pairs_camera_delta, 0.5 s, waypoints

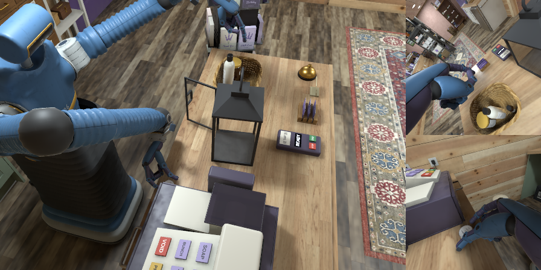R -129 167 1103, 51 86 4, -80 48 -36, 32, tips 16 8 144, 15 74 142, 6 35 80, -9 31 71. L 85 -382 1161, 0 65 76, -97 -19 16, 0, tips 34 -90 107, 30 -118 142, 6 -31 68, -9 -28 61. Camera 970, 0 -65 -76

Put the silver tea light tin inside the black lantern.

R: position x=+5 y=+9 z=+3 rotation rx=+0.0 ry=-0.3 rz=-0.6 grip=-7 thumb thumb_x=-1 thumb_y=+5 thumb_z=+1 index index_x=+0 index_y=-4 index_z=+0 middle middle_x=+0 middle_y=-1 middle_z=-1 ring ring_x=+0 ring_y=+0 ring_z=-1 | L: position x=+0 y=+0 z=+0 rotation rx=+0.1 ry=+0.0 rz=+0.0 thumb thumb_x=+0 thumb_y=+0 thumb_z=+0 index index_x=+0 index_y=+0 index_z=+0 middle middle_x=+0 middle_y=+0 middle_z=+1 ring ring_x=+0 ring_y=+0 ring_z=+1
